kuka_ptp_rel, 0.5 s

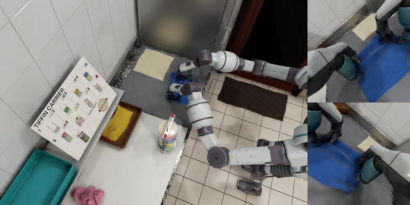R joints 67 32 -32 91 37 -75 17, 850 -223 21, 0 1 -100, 98 20 0, 25, tips 22 35 154, 30 90 154, 6 72 155. L joints 81 17 -56 85 29 -77 41, 851 -41 21, -1 0 -100, -98 19 0, 23, tips 21 -37 154, 30 -88 154, 6 -73 155. Torso joints 446. Base. Camera 629 892 1519, 20 -47 -86, -92 -39 0

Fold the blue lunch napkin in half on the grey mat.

R: PTP_REL {A1 -0.30, A2 0.19, A3 0.09, A4 0.47, A5 -0.02, A6 -0.07, A7 0.16}
R: GRIP(3.1)
R: SET_thumb({thumb_x 0.0, thumb_y 5.9, thumb_z 0.1})
R: SET_middle({middle_x -0.1, middle_y -6.4, middle_z -0.4})
L: PTP_REL {A1 -0.19, A2 0.22, A3 0.02, A4 0.63, A5 -0.09, A6 -0.27, A7 0.21}
L: GRIP(18.9)
L: SET_thumb({thumb_x -0.1, thumb_y 2.2, thumb_z -0.8})
L: SET_middle({middle_x 0.0, middle_y 5.8, middle_z 0.0})
